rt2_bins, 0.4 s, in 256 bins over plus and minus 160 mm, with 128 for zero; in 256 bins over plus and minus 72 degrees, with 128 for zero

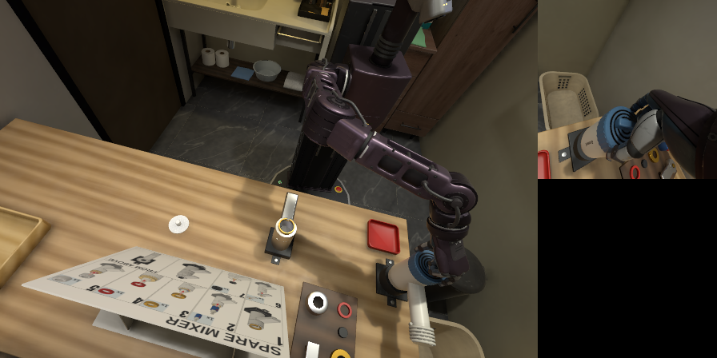R 587 96 175, 0 -1 -100, 88 47 -1, 44, tips 13 1 105, 11 77 106, 5 38 52, -8 35 48, -18 34 44. Base. Camera 762 -305 693, -57 3 -82, -8 99 10

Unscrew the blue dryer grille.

0 128 127 128 128 128 135 90 131 98 130 125 156 130 128 128 128 128 128 129 128 128 128 128 128 128
